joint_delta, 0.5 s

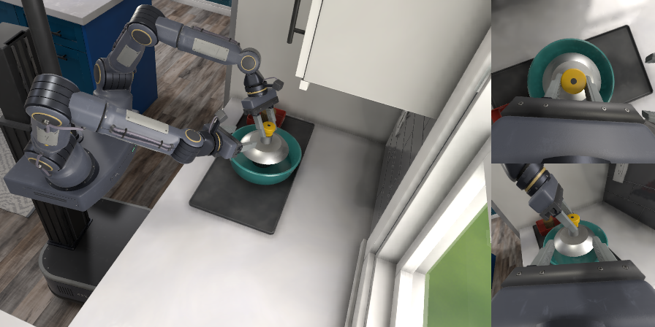R joints 4 26 11 95 61 35 76, 587 -48 188, 50 78 -37, 84 -54 0, 75. L joints -45 50 -56 66 40 57 138, 652 54 150, 43 -28 -86, -54 -84 0, 42. Torso joints 495. Base. Camera 705 -914 955, -8 70 -71, 97 21 10

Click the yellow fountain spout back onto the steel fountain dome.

R501498501503502499497500 L496492495487496515509491 T501 B500500500
